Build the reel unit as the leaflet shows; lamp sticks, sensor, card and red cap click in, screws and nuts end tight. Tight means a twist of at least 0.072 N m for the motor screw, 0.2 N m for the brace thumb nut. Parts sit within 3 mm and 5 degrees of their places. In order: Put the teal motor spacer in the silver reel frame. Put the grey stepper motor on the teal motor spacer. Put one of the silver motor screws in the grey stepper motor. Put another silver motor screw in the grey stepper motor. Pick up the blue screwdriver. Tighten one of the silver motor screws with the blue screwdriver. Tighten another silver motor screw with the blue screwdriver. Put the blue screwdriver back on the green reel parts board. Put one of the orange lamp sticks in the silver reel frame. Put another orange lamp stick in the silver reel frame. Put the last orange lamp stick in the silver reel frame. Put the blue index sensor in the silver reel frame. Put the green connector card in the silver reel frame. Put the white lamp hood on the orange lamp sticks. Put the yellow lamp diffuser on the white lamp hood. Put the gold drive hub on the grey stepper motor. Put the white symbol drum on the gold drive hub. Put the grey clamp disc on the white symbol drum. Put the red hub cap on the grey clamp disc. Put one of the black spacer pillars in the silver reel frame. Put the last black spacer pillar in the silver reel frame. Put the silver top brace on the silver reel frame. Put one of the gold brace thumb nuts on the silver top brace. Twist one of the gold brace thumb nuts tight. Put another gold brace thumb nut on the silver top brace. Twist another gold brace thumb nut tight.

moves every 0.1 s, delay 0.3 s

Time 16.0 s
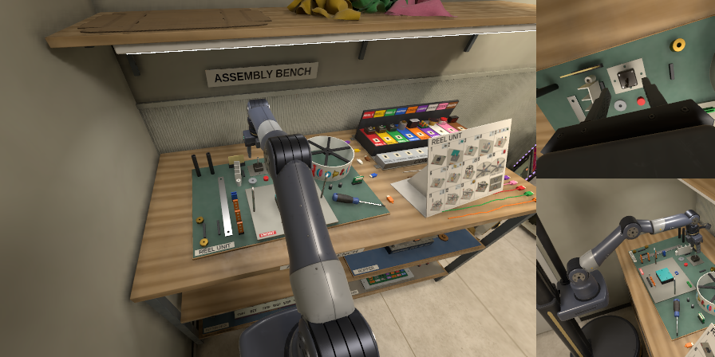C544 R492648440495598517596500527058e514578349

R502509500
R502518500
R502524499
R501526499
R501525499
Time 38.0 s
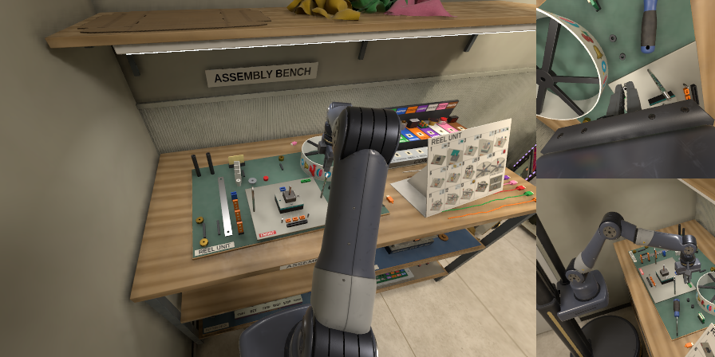C544 R557641409501600500507500400008e543552331

R452481466499494501500
R455486464500494500500
R460504467500494500500
R469525474499496501500
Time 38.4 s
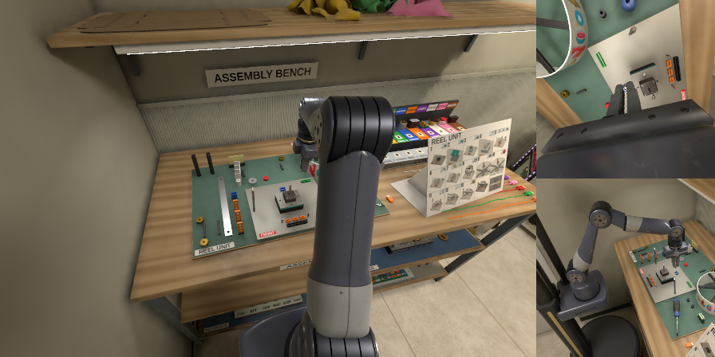C544 R536634401501600501515501401008e533543320

R483541485499498501500
R495547494
R500540499
R501526500
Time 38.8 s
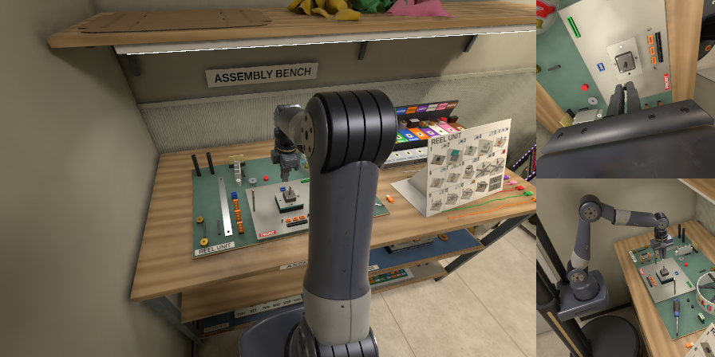C544 R516635386500600500524500403008e527538311

R501513500501500500500
R501504499
hold
hold
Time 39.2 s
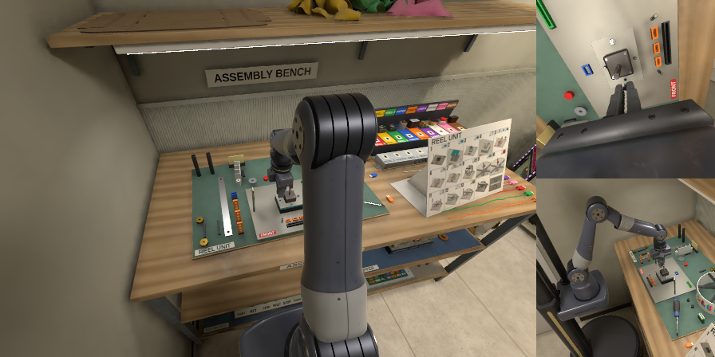C544 R515651384500600500524500403008e525542318

hold
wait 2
R502500500
hold
hold
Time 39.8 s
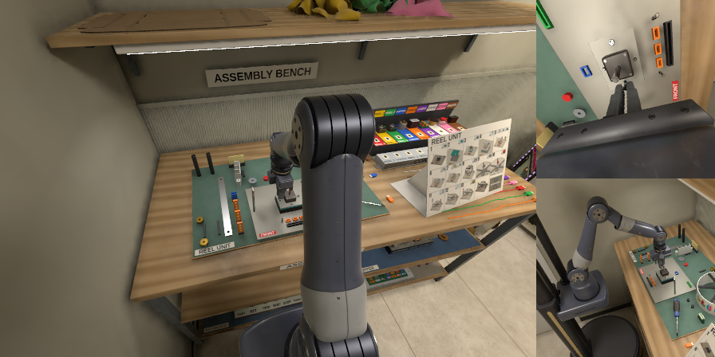C544 R515652384500600500524500403008e525542318

R500499499
hold
R500500499
R500502499
R501503499
R501504499
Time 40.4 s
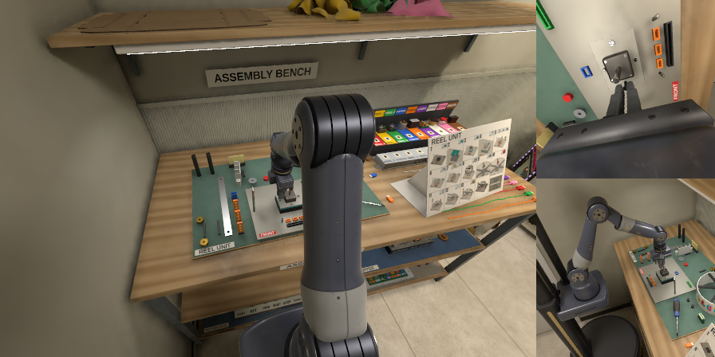C544 R515652385500600500524500403008e525542318

R501505500
R500505500
R500505499
R500505499
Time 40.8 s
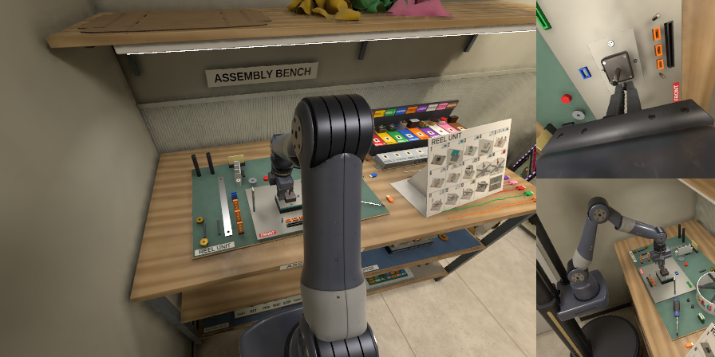C544 R515654384500600500524500403008e525542319

R501506499
R501505500
R501504499
R501499499
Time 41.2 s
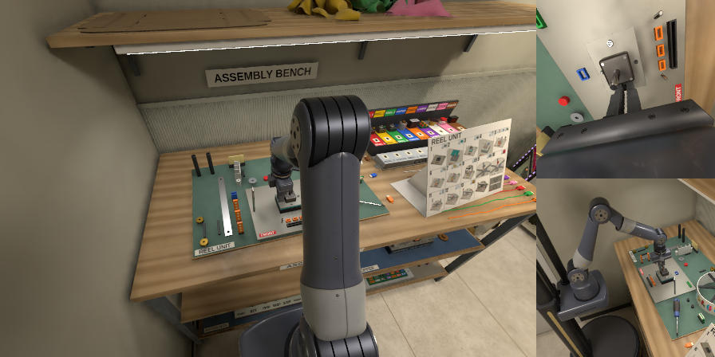C544 R515656384500600500524500403008e525543320

hold
hold
hold
hold
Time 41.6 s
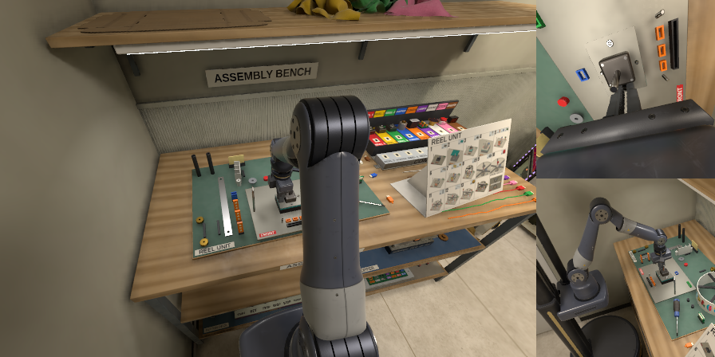C544 R515657385500600500524500403008e525544321

hold
R501499499500500500510
R501499499500500500508
hold
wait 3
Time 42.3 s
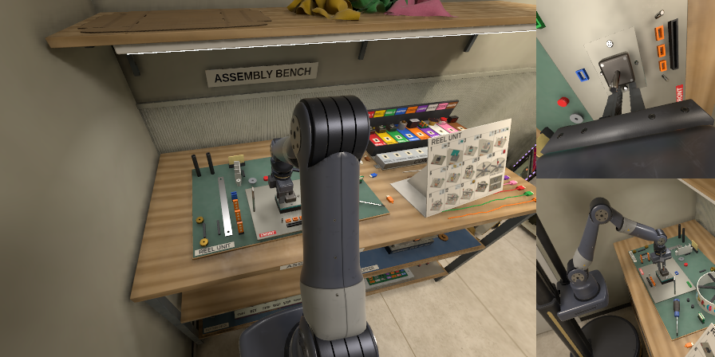C544 R515657384500600500524500403016e525544321

R500489500
R500477500
R501464499
R503456500500500500534
R513455505499503499500
R526462512498506498500
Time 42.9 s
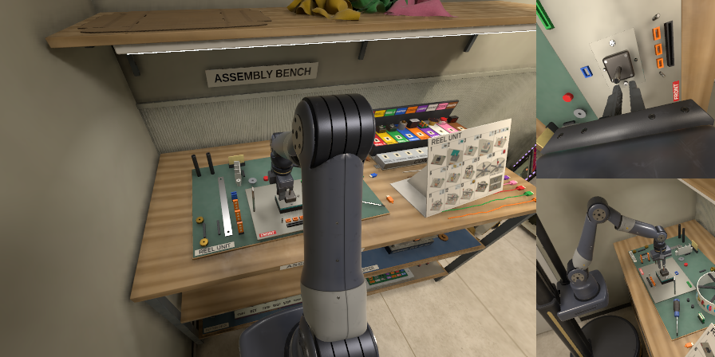C544 R515651385500600500524500403016e525542318

R539484518497508496500
R548504522497509495500
R553515520497510495500
R554516515497511494500
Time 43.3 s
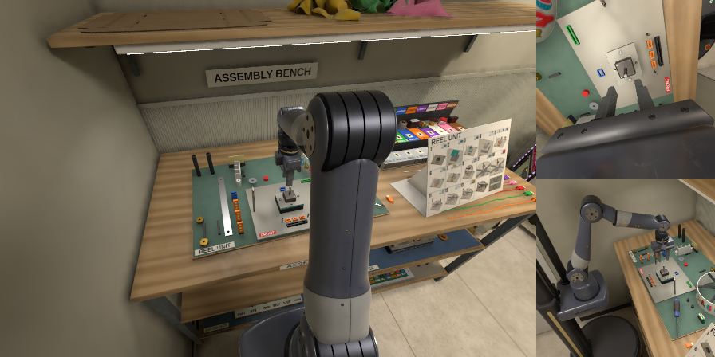C544 R523633388502600499519498402039e528538313

R556517509498511494500
R557517503498511494500
R557516496498511494500
R555516492498510494500
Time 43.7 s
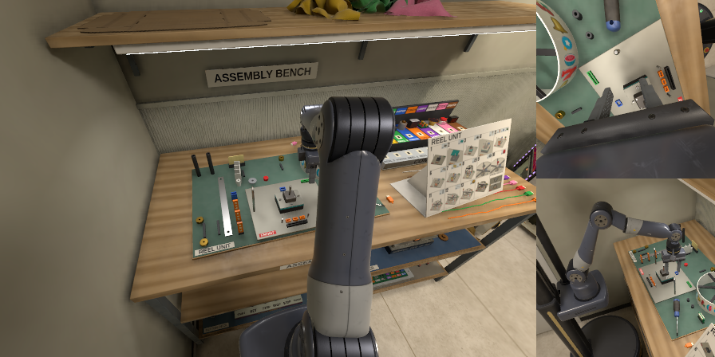C544 R545639396509599493503492400050e534545323

R547519491499508494500
R536521493499506495500
R521522495499504497500
R507518498
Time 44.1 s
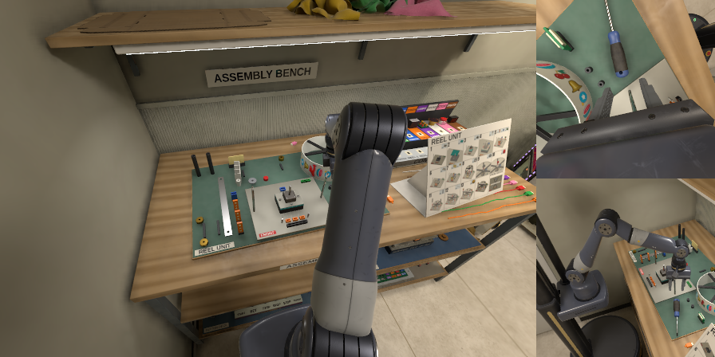C544 R569647394516598488487490401050e543550328

R501511499
hold
hold
hold
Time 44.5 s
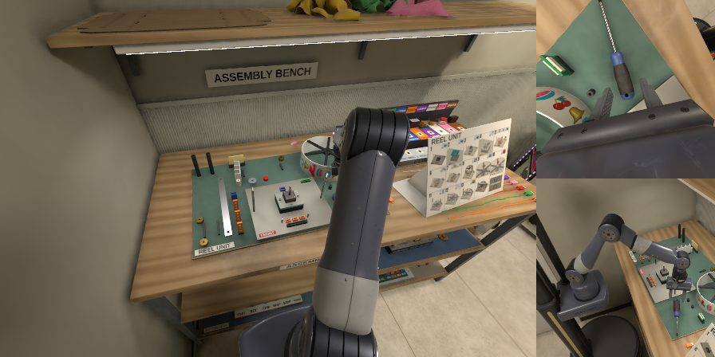C544 R577655393519597486481489402050e548554332

hold
hold
R499499499
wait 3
R500508499
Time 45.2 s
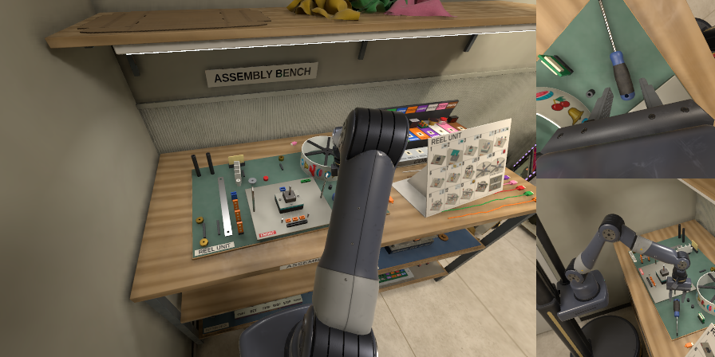C544 R577656393519597486482489402050e548554332

R500517499500501500500
R500521499
R500520499
R500516499
R500510499501500500500
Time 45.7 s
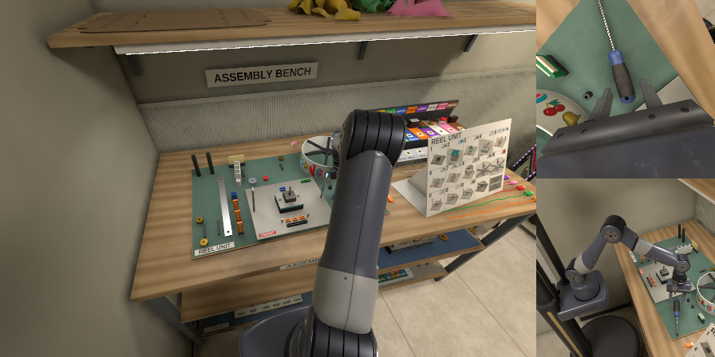C544 R576660393519597486481489402050e548556333

R500505499
hold
hold
R500499499500500500497
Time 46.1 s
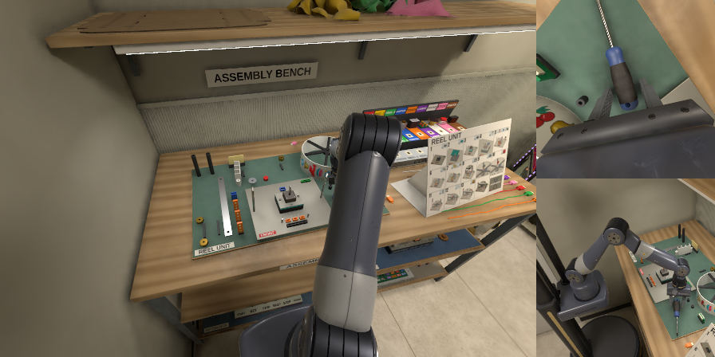C544 R576667393519597486481490402050e549559336

hold
R500499499500500500497
hold
R500499499500500500497
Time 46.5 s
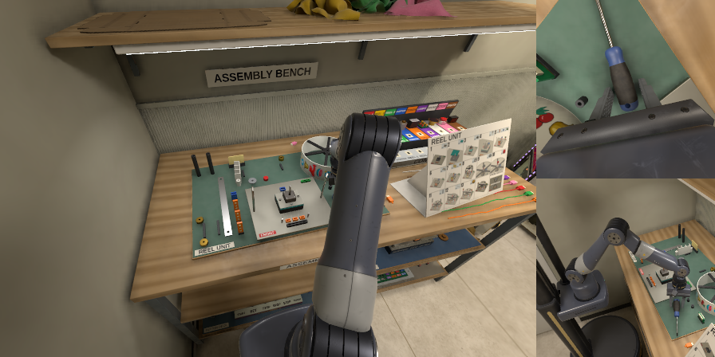C544 R577667393519597486481490402047e549559336

hold
R500499500500500500497
hold
R500500499500500500497
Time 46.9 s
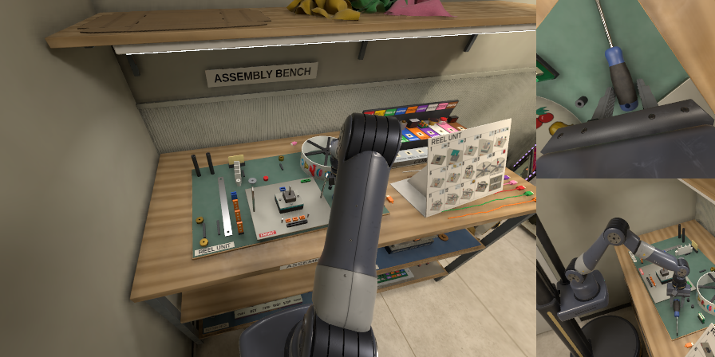C544 R577667393519597486481490402041e549559336

hold
R500499499500500500497
hold
R500499499500500500497
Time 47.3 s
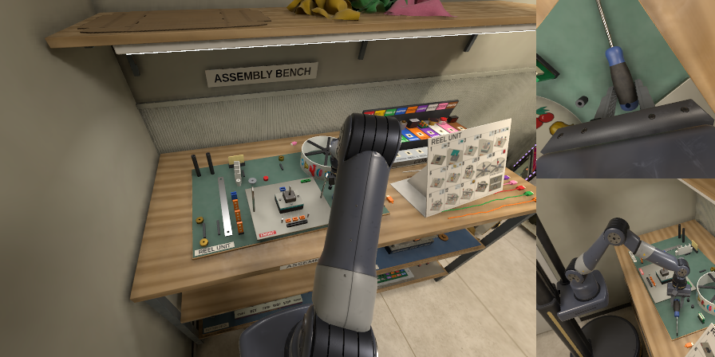C544 R577667393519597486481489402035e549559336

hold
R500500499501500500497
hold
R500499499500500500500
hold
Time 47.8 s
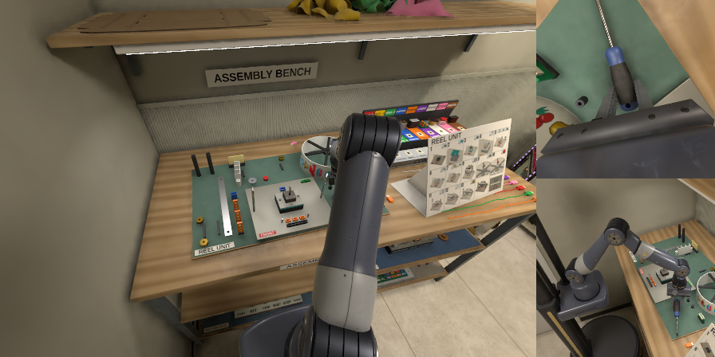C544 R577667393519597486481489402032e549559336

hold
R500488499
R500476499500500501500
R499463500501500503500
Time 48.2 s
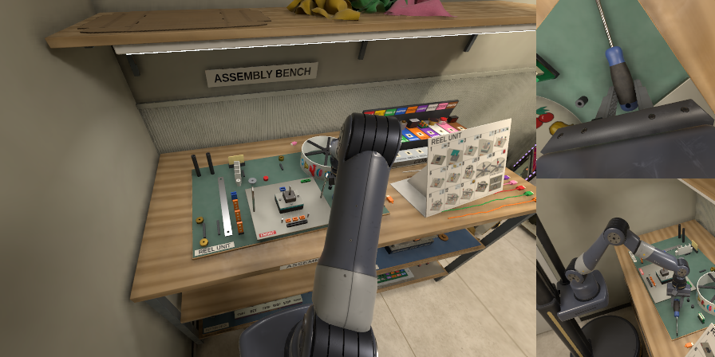C544 R577667393519597486481490402032e549559336

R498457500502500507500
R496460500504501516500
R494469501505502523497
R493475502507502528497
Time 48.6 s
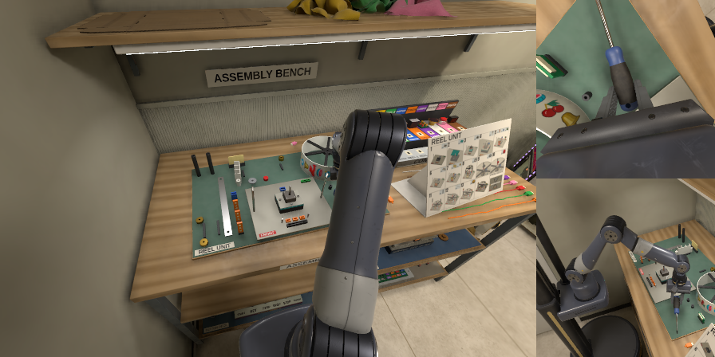C544 R576658393517598486481490402032e549555332

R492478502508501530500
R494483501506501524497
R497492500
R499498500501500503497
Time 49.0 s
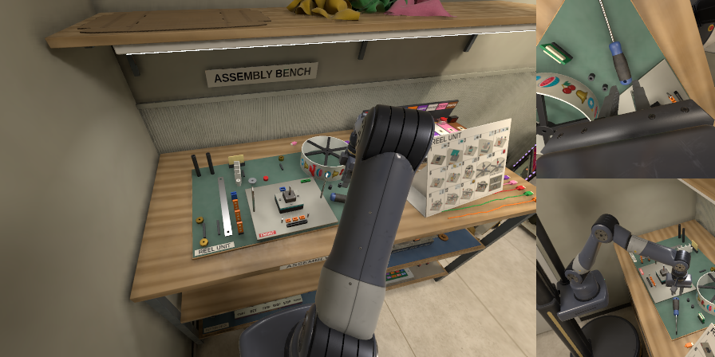C544 R574644394486599494482492402026e554550326

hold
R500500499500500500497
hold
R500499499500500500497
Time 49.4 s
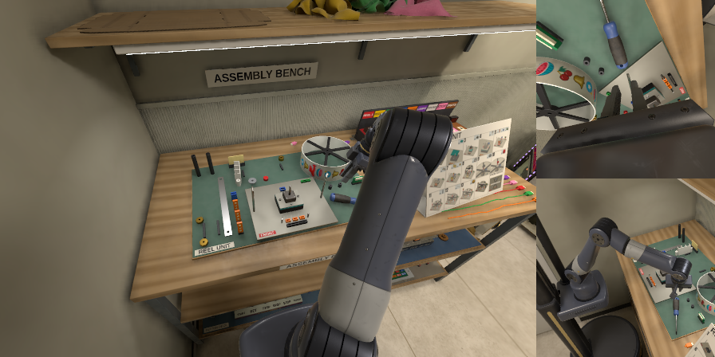C544 R572639394465594500483494402020e559551325

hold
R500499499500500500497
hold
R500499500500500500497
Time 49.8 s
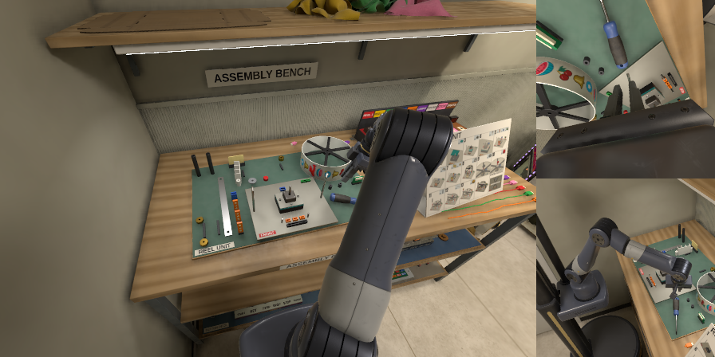C544 R572639394464593500483494402014e559551325

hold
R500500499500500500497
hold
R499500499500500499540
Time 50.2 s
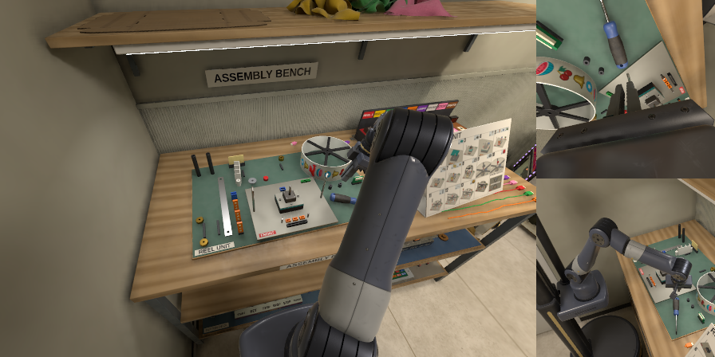C544 R572639394464593500483493402007e559551325

R500501499499499497540
R500503498498498493540
R501509498496498488537
R501515498493497484500
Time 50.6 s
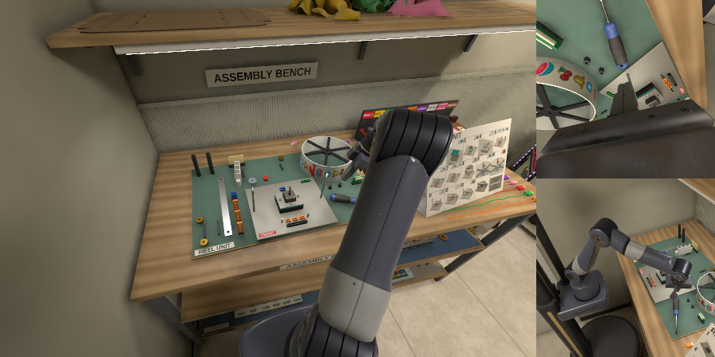C544 R572639394465594500483493402004e559551325

R502521498491496480500
R502523497491495478500
R502520497492496480500
R502515498493497483500
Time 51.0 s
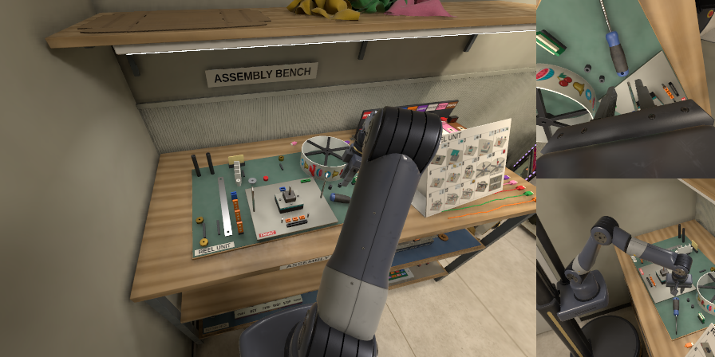C544 R573643394480598493485490402040e555551327

R502513498495497487500
R501510498497498492500
R500506498499499496500
R500502499
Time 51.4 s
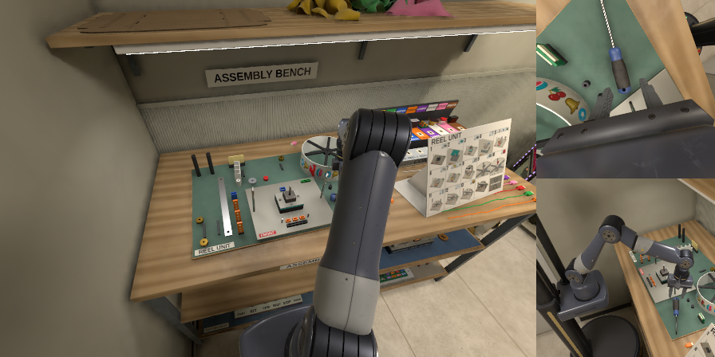C544 R574652393510597480486481403050e549555333

R500499499500500500500
hold
R500501499
R501507499500503500500
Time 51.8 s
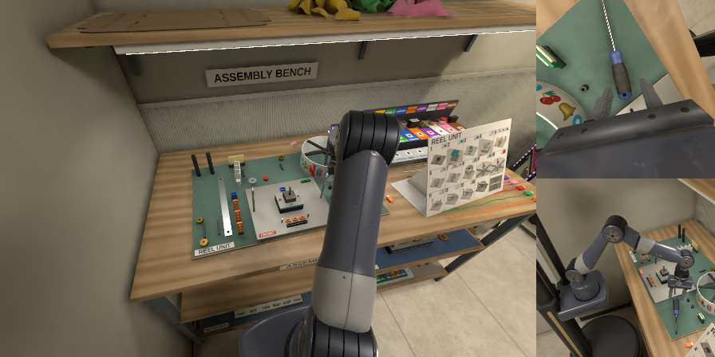C544 R574655393518596477487480403050e547557335

R502514498500506500500
R501519498500505500500
R500522498
R500517499
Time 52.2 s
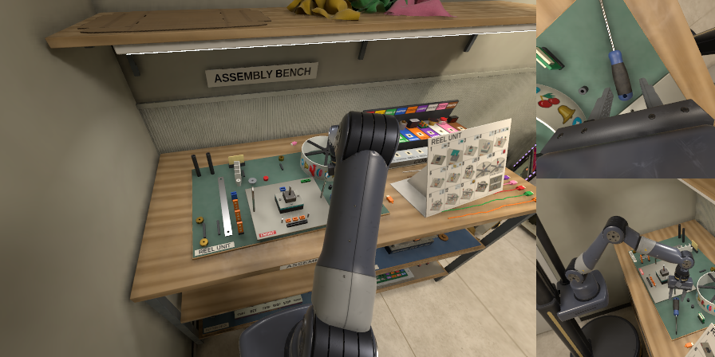C544 R574657393517596477484479403050e547557335

R500512499
R500505500
hold
hold
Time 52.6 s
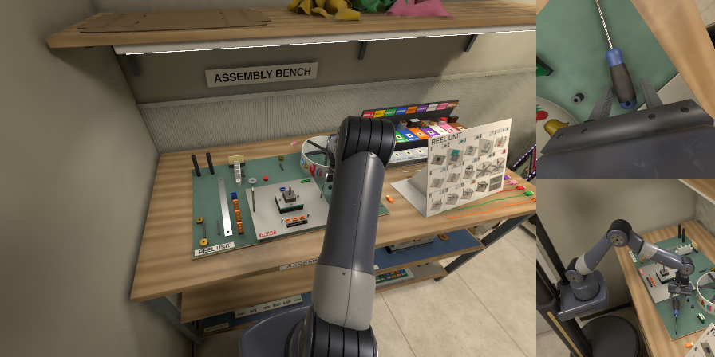C544 R574666392517596476481479404050e548561339

R500499499500500500497
hold
R500499499500500500497
hold
R500499499500500500497
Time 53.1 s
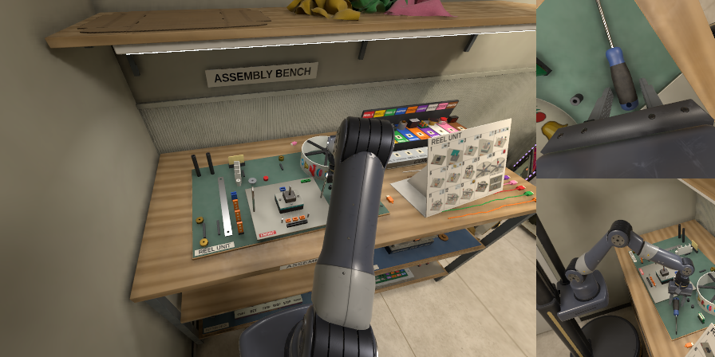C544 R574667393517596476481479404047e549562339

hold
R500500499500500500497
hold
R500499499500500500497
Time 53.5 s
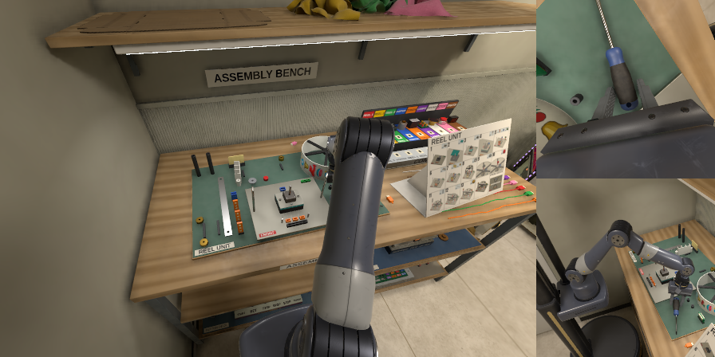C544 R574666392517596476481479404041e549562339

R500499499
R500499499500500500497
hold
R500500499500500500497
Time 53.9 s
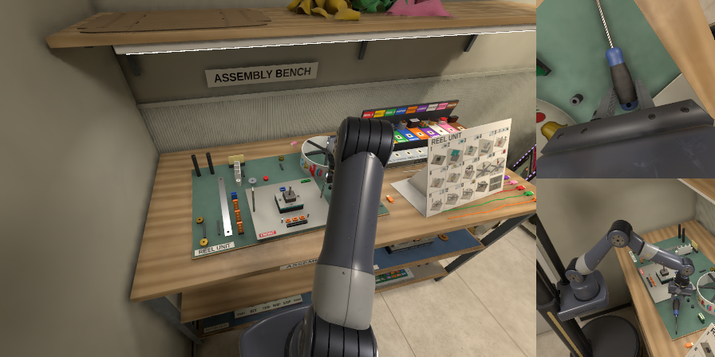C544 R574667392517596476481479404035e549562339

hold
hold
R500500499500500500497
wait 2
R500488499
R500476499501500501500
R499462500502501504500
R499457500502501508500
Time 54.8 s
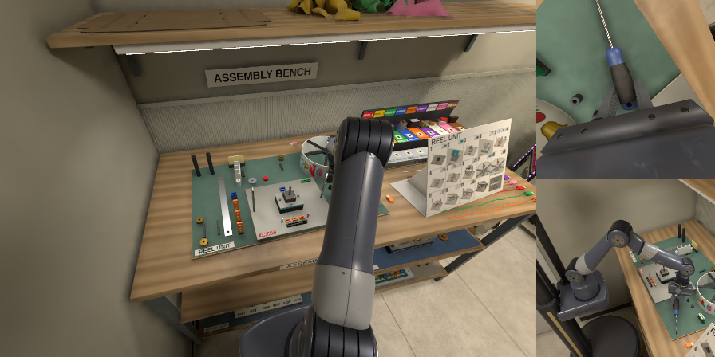C544 R574666392517596475481479404032e549562339

R498460500504502515500
R496469500507503522500
R495474502509503527500
R495476502509503530500
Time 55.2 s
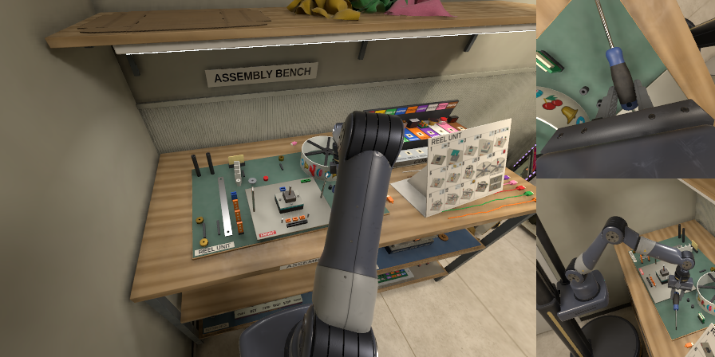C544 R574653393510597477482480404032e549556334

R495478502509503530500
R495478502510504530500
R496478502511504530500
R496478502511504529500
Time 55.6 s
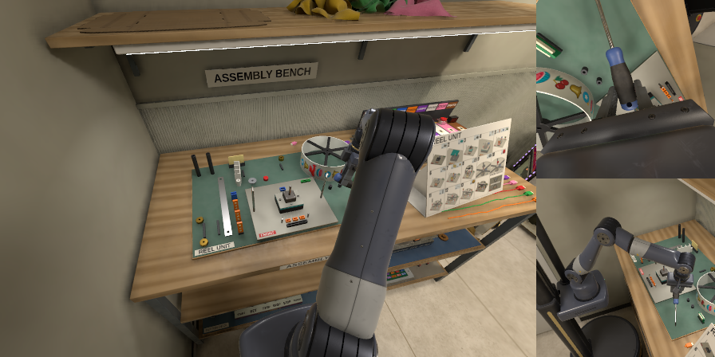C544 R572641393473596489484485402032e557553328

R497478502510504527500
R497479501509503525500
R498484500507503520500
R498489500506502515500
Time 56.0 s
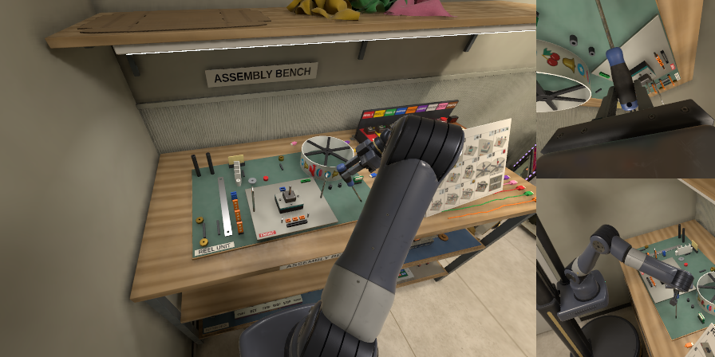C544 R570632395434575506484493402032e567555325

R499499500503501508500
R499508500
R499510499500500501500
R500509499
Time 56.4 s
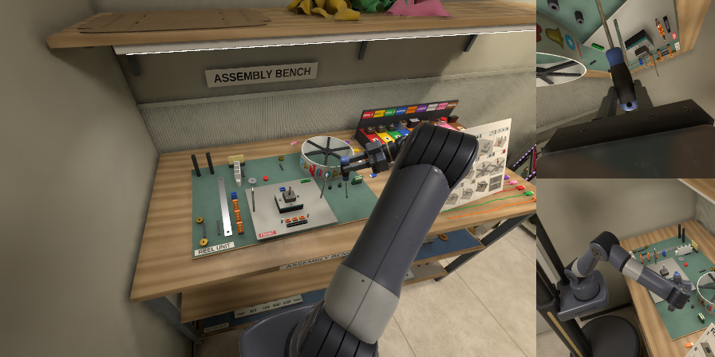C544 R569625395416552516481499402032e573559325

R503507499
R506505498
R512504496499500496500
R517504495498501492500
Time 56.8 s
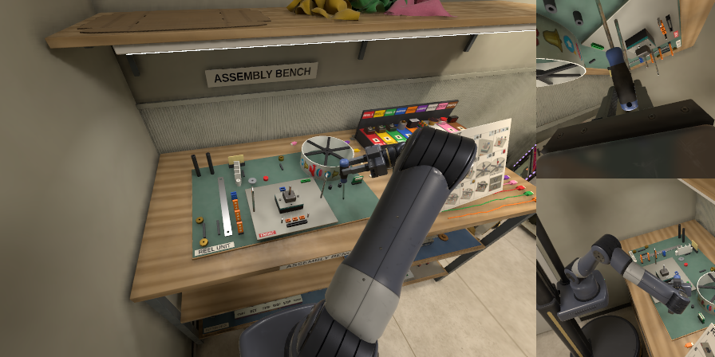C544 R569628395414547517481500402032e575561326

R517504495497501487500
R514504496496500484500
R511504497495500482500
R510505497495500480500
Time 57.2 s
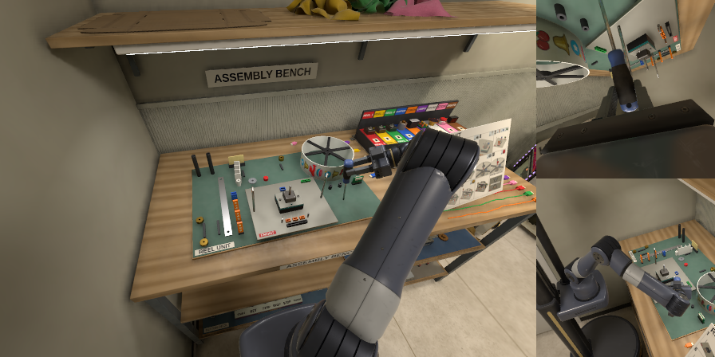C544 R573628395415549517481501402032e576561325

R507505497495500480500
R506504498495500480500
R504504498495500480500
R504504498495500481500
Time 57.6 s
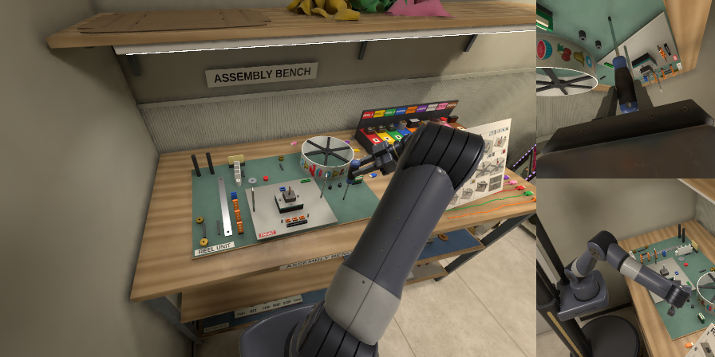C544 R578629394428567515480501402032e572556323

R502504498495500481500
R501505498495500481500
R501505498495500480500
R501505498495500480500
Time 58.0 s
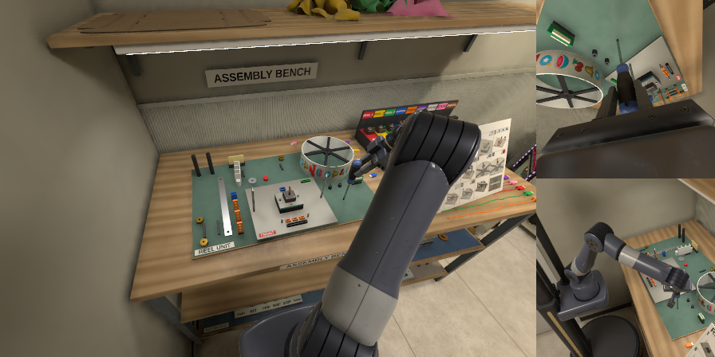C544 R581630393452587510480501402032e565551321

R501505498495500481500
R501505498495500482500
R501504499496500486500
R500504499497500490500
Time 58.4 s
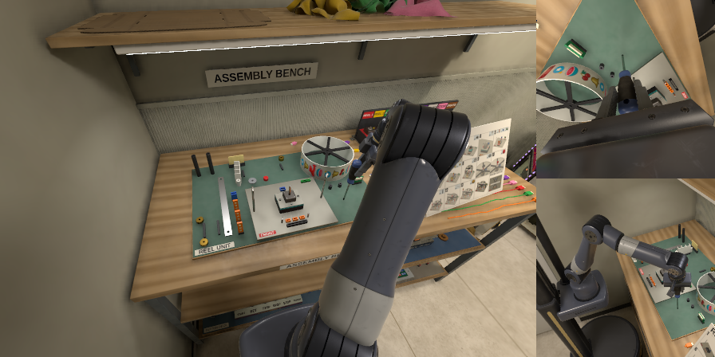C544 R582630393478597505480501402032e558546319

R501504499498500494500
R501504498499500497500
hold
hold
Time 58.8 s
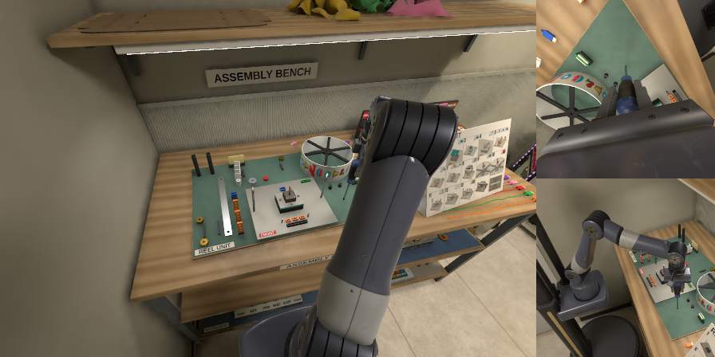C544 R582630393496600501480501402032e553545319

R500503499499500499490
R500501499499500499490
R500496499499500499490
R500489498
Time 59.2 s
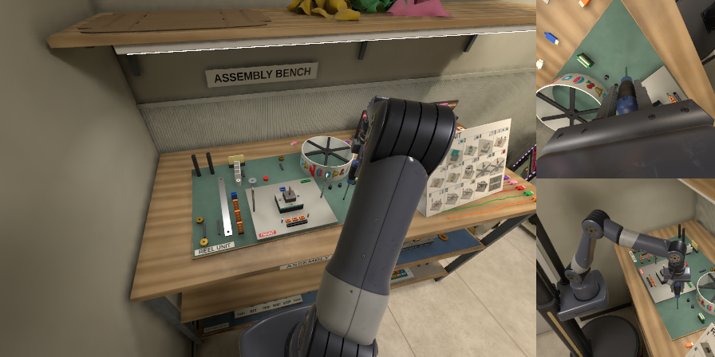C544 R582630393499600501480501402032e552544319

R499480498500497500500
R497477498500492500500
R495481497500485500500
R493489495500479500500
